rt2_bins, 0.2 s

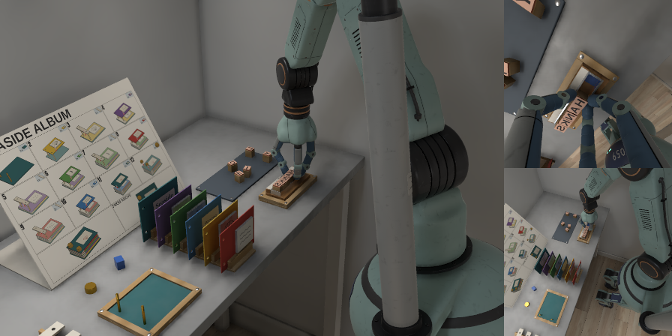R 325 -186 44, -2 1 -100, -99 -11 2, 14, tips 0 -28 147, 7 4 147, -8 4 147. Base. Camera -342 894 779, 52 -70 -49, -81 -58 -2

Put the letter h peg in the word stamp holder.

0 128 128 128 128 128 128 223 128 123 128 132 132 129 125 130 129 128 128 128
